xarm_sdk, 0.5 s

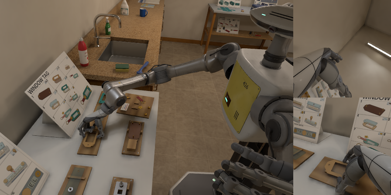R 736 -17 18, 4 47 -88, 100 -5 2, 34, tips 14 16 124, 16 85 125, 7 47 80, -11 44 71. L 341 427 491, 80 -60 4, -55 -75 -37, 104, tips 9 10 133, 25 -112 135, 7 -113 135, -11 -113 131. Base. Camera 508 642 765, -3 -80 -59, -100 -1 6
right.set_servo_cartesian([736.3, -16.8, 18.1, 179.0, -27.9, 87.6])
right.set_gripper_position(275)
right.move_thumb(13.9, 16.4, 123.8)
right.move_index(16.2, 85.2, 125.5)
right.move_middle(6.6, 47.1, 80.0)
right.move_ring(-10.5, 43.6, 71.3)
left.set_servo_cartesian([340.9, 427.5, 491.4, -84.5, -68.3, -131.9])
left.set_gripper_position(850)
left.move_thumb(8.8, 9.9, 133.1)
left.move_index(24.9, -112.5, 134.8)
left.move_middle(6.5, -112.5, 135.3)
left.move_ring(-11.4, -113.2, 131.3)
base.move(0.0, 0.0, 0.0)

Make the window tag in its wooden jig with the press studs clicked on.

right.set_servo_cartesian([736.6, -16.8, 18.2, 179.0, -27.9, 87.5])
right.set_gripper_position(134)
right.move_thumb(14.4, 23.0, 122.8)
right.move_index(16.7, 79.6, 124.5)
right.move_middle(6.6, 47.2, 74.3)
right.move_ring(-10.5, 43.6, 66.1)
left.set_servo_cartesian([340.9, 427.5, 491.5, -84.6, -68.3, -131.8])
base.move(-0.1, 0.0, 0.0)
